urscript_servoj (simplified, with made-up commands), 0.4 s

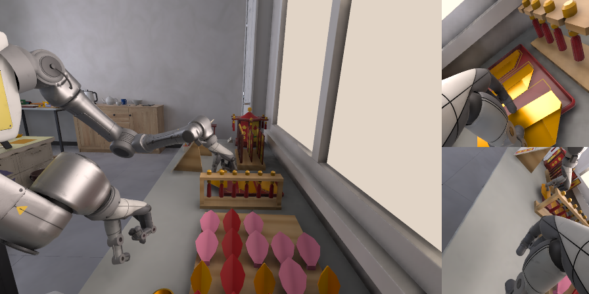R joints 93 32 -127 103 -3 -7 79, 534 47 53, 18 -2 -98, -1 100 -3, 26, tips 15 21 122, 17 80 124, 7 47 80, -11 44 72. L joints 10 39 3 99 28 -75 22, 594 539 39, -4 -2 -100, -96 -27 5, 12, tips 16 -30 122, 18 -70 123, 7 -48 72, -11 -45 64. Torso joints 717. Base. Camera 833 -303 412, -28 92 -27, 96 29 2
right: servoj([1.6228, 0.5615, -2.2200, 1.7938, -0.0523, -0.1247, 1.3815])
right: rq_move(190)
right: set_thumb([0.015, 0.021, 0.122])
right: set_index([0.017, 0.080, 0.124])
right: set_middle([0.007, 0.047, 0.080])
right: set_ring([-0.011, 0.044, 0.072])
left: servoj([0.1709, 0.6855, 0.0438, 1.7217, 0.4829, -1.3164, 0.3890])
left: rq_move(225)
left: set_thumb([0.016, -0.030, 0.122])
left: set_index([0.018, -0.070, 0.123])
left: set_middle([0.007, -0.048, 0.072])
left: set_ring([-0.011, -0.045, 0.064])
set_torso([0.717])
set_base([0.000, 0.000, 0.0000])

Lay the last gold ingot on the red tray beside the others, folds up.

right: servoj([1.6233, 0.5624, -2.2198, 1.7967, -0.0530, -0.1265, 1.3818])
right: rq_move(189)
right: set_index([0.016, 0.080, 0.124])
right: set_ring([-0.011, 0.044, 0.071])
left: servoj([0.2796, 0.6847, 0.0052, 1.5493, 0.4800, -1.2443, 0.3520])
left: rq_move(255)
left: set_thumb([0.016, -0.033, 0.122])
left: set_index([0.018, -0.067, 0.122])
left: set_middle([0.007, -0.047, 0.072])
left: set_ring([-0.011, -0.044, 0.064])
set_base([0.000, 0.000, -0.0001])
